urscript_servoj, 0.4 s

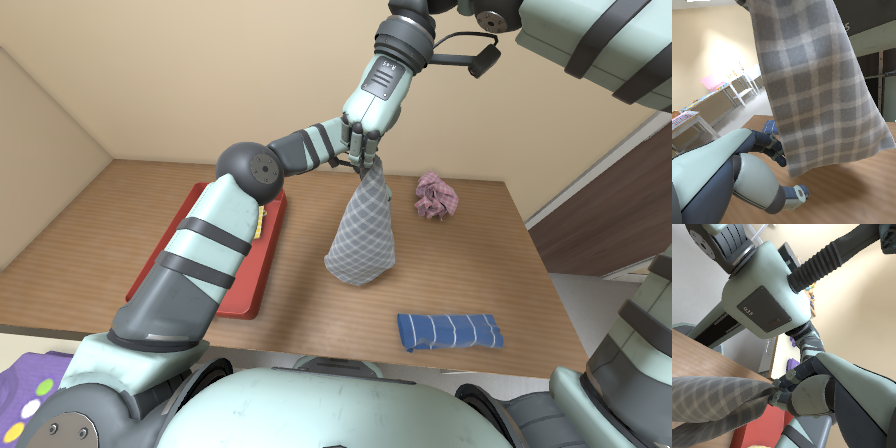R joints 145 17 57 80 -3 -92 -105, 388 -10 428, 9 15 -98, -89 46 -1, 0, tips 13 36 105, 22 40 105, 6 40 105, -8 36 47. L joints 108 -9 43 46 9 -92 -93, 469 -44 183, -36 20 -91, 55 83 -3, 34, tips 13 -16 104, 20 -63 106, 6 -63 106, -8 -34 56. Torso joints 716. Base. Head 5 55. Camera 127 6 638, 57 5 -82, 9 -100 0
servoj([2.5261, 0.2931, 0.9873, 1.3951, -0.0454, -1.6044, -1.8337]) # right
rq_move(255) # right
set_thumb([0.013, 0.036, 0.105]) # right
set_index([0.022, 0.040, 0.105]) # right
set_middle([0.006, 0.040, 0.105]) # right
set_ring([-0.008, 0.036, 0.047]) # right
servoj([1.8780, -0.1533, 0.7449, 0.7972, 0.1599, -1.6068, -1.6243]) # left
rq_move(146) # left
set_thumb([0.013, -0.016, 0.104]) # left
set_index([0.020, -0.063, 0.106]) # left
set_middle([0.006, -0.063, 0.106]) # left
set_ring([-0.008, -0.034, 0.056]) # left
set_torso([0.716])
set_base([0.000, 0.000, 0.0000])
set_head([0.0878, 0.9606])

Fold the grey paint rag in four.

set_thumb([0.015, 0.058, 0.095]) # right
set_index([0.016, 0.030, 0.100]) # right
set_middle([0.004, 0.032, 0.100]) # right
rq_move(147) # left
set_index([0.020, -0.062, 0.106]) # left
set_base([0.000, 0.000, -0.0004])
